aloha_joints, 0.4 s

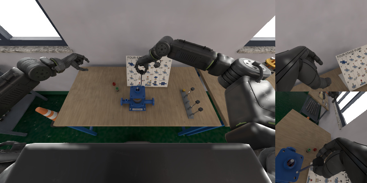R joints 81 34 -83 95 89 -56 -12, 533 -23 1179, 0 -1 -100, 34 94 -1, 21, tips 13 22 104, 20 55 106, 5 56 105, -8 35 48, -18 35 43. L joints 8 74 -7 120 69 -35 40, 516 280 1243, 30 -50 -81, -94 0 -34, 24, tips 13 -14 104, 13 -64 105, 6 -37 63, -8 -34 56, -18 -33 50. Torso joints 933. Base. Head 0 57. Camera 124 2 1589, 54 0 -84, 0 -100 0
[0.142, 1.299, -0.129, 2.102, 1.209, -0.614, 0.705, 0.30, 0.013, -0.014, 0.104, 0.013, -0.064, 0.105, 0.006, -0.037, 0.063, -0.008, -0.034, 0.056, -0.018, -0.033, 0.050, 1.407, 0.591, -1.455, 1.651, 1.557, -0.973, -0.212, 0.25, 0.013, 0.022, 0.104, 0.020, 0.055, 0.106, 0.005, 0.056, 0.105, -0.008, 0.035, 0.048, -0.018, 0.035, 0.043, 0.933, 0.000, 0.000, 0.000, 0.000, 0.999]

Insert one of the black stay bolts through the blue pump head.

[0.143, 1.299, -0.130, 2.101, 1.209, -0.614, 0.704, 0.30, 0.013, -0.014, 0.104, 0.013, -0.064, 0.105, 0.006, -0.037, 0.063, -0.008, -0.034, 0.055, -0.018, -0.033, 0.050, 1.390, 0.615, -1.448, 1.648, 1.572, -0.965, -0.245, 0.07, 0.015, 0.042, 0.098, 0.019, 0.043, 0.102, 0.005, 0.047, 0.101, -0.008, 0.035, 0.048, -0.018, 0.035, 0.044, 0.933, 0.000, 0.000, 0.000, -0.001, 0.999]
